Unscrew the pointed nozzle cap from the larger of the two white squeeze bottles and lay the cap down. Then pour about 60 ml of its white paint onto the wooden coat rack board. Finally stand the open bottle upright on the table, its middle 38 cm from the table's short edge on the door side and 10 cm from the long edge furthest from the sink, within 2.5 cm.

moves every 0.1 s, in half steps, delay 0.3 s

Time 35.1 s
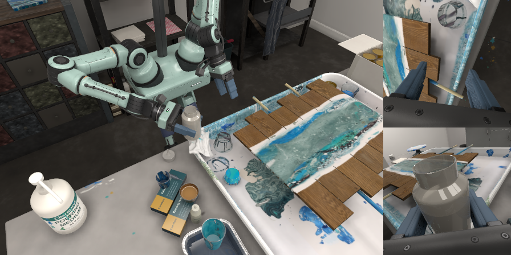C547 R503670409592522467466501406065e381634451 L533668450533589469459543580068e519581534

R641496458487518509500 L618484576486516477500
R642498460481516511500 L613484572486516477500
R641498462473514516500 L601486565489514481500
R641500462467512522500 L585488557489512484500
R639500461462510526500 L563492543491508487500
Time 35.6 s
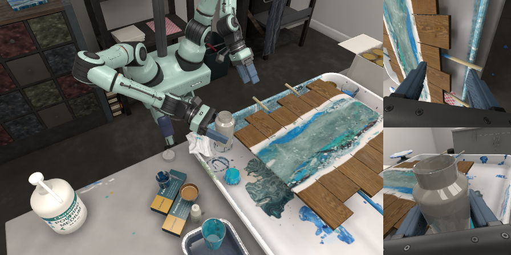C547 R530669399586522455454498411065e413625440 L556665465541580456476556579068e535582557

R639500461460506529500 L544494528e519522548
R636500459459502531500 L525496516
R630498460460500529500 L512498508499500497500
R614498464464498527500
R596498469469496523500
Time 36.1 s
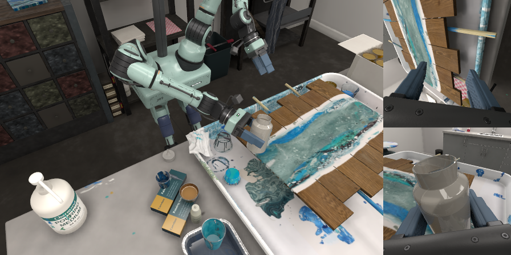C547 R558669391580522444449473418065e445624440 L572663476546572447488564576068e543588574

R570498476476496518500
R549498484484496514500
R528498490490498508500
hold
hold
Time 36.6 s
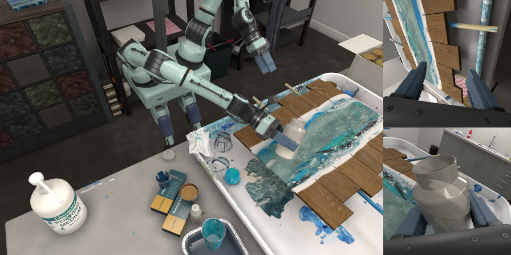C547 R580669384577522440457448426065e470631448 L574663477546571447489564576068e543589575

hold
hold
hold
R500500500491498506500
R500500500481496514500
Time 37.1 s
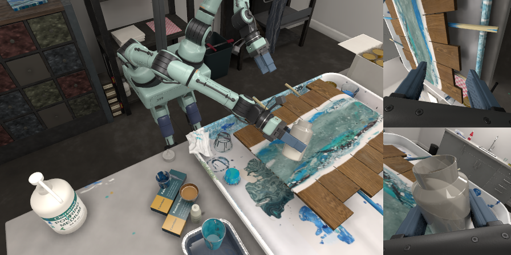C547 R583669383576522439460443428065e474633450 L574663477546571447489564576068e543589575

R500498500470492524500
R499498502462488530500
R497498501456486536500
R499498502453486536500
R500498500452486538500
R500498500456488536500
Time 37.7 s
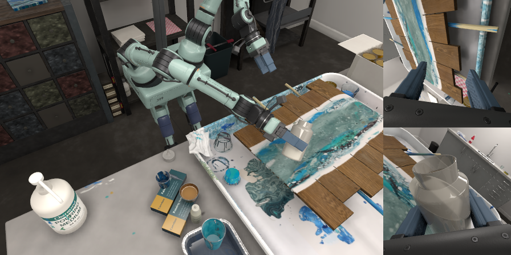C547 R583669383576522439468431435065e475632451 L574663477546571447489564576068e543589575

R500498500460490533500
R500498500466490528500
R500498500473492520500
R498498499481494514500
hold
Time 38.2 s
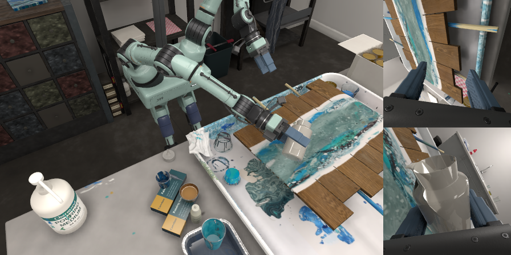C547 R583669383576522439494409458065e477630453 L574663477546571447489564576068e543589575

hold
hold
hold
hold
hold
